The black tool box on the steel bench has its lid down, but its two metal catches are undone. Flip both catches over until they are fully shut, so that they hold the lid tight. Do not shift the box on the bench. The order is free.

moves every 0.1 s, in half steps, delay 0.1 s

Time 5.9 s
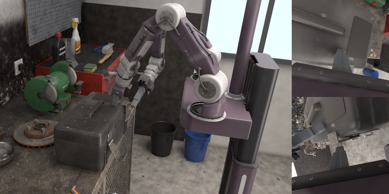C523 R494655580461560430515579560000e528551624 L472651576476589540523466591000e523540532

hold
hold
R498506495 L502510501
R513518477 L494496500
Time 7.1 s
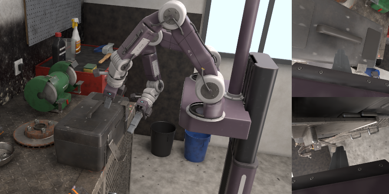C523 R492678553460560431515579560000e511574600 L466644551478589540523465591000e524537518

R466570422 L476512393
R471566426 L479518401
R476554435 L484524422
R481538445 L488526444
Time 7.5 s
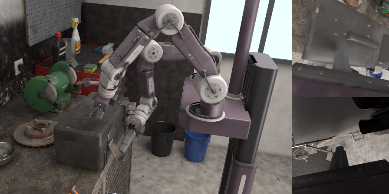C523 R485693536460560431515579560000e511588583 L460646529478589540523465591000e519539507

R495514459 L493522469
R512490470 L498516488
R531466482 L503512499
R545450485 L502514501
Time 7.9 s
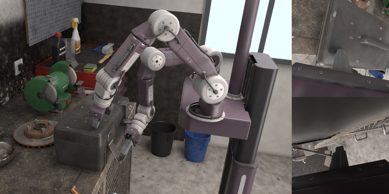C523 R483697527460560431515579560000e514592575 L458651521478589540523465591000e516543502

R543432485 L502516501
R536420486501502503500 L502518501
R520412488503504503500
R502406490503504503500
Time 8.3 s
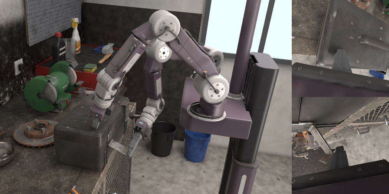C523 R493685525459561432515578561000e519580570 L458651521477589539523466591000e515544502

R483408493504504501500
R469412496504504501500
R457422500503504503500
R451434504503504503500
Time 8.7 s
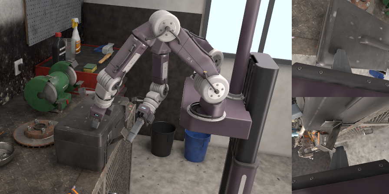C523 R492666524456563436516576563000e527560571 L458651521477589540523465591000e515544502

R452452507504504501500
R457466506504502501500
R467482506 L504520500
R477494504
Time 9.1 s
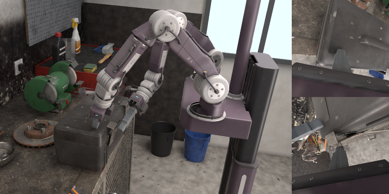C523 R483656525453564439516575565000e530551576 L458651521477589540523465591000e515544502

R483500504 L509520499
R481498503 L512520498
R481500503
R480498503 L514522497
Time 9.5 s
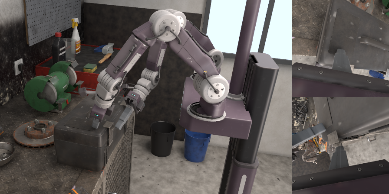C523 R480655526454564438516574565000e530551577 L458651521476589540523466591000e516543502

hold
hold
hold
hold
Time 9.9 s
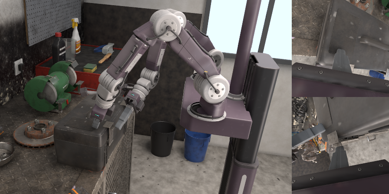C523 R480655526455564438516574565000e529552578 L459651521475588540523466591000e516543502

R497496497 L504508501
R519494497499504502540 L497490501499502493522
R547482506497502501540 L499460493
R570466519496500500540 L507428483498500499540
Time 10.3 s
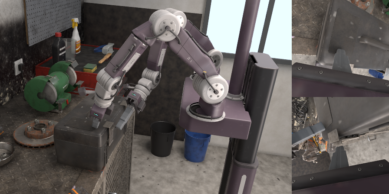C523 R482654526454564438516574565003e531551577 L458650521478589540523465591000e516543502

R580456527496498500540 L527408476498500499540
R580458527496496499540 L535406471498500499540
R562468523496496499540 L530422473500500500540
R542480514496498499530 L519446480500500500530
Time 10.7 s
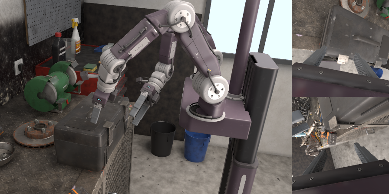C523 R497646531455562436516576563095e538542580 L462632515478589539523466591092e527535502

R519490507 L509472488
R506498502
hold
hold
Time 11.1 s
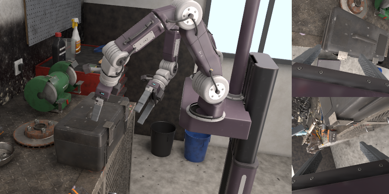C523 R501644532456562435516577562110e541539582 L464627513478589539523466591110e532532502

L503498503
hold
R504498501
R505498504 L503496503
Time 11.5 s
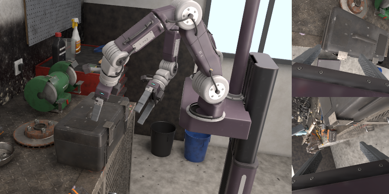C523 R501644532456562435516577562110e541540582 L464627513478589539523466591110e531532502

R507498505
hold
L503498503
R502500501
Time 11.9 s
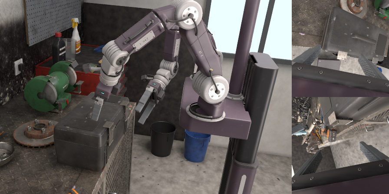C523 R501644532456562435516577562110e541539582 L464626513478589539523466591110e532532502

hold
hold
hold
hold
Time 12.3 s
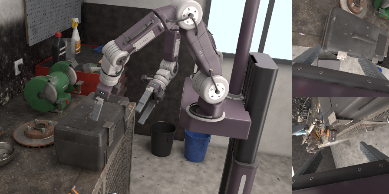C523 R501644532456562435516577562110e541539582 L464626513478589539523466591110e532532502

hold
hold
hold
hold
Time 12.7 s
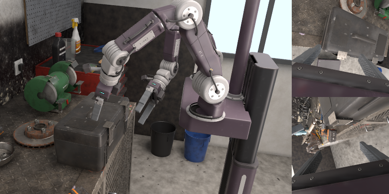C523 R501644532456562435516577562110e541539582 L464626513478589539523466591110e532532502

done
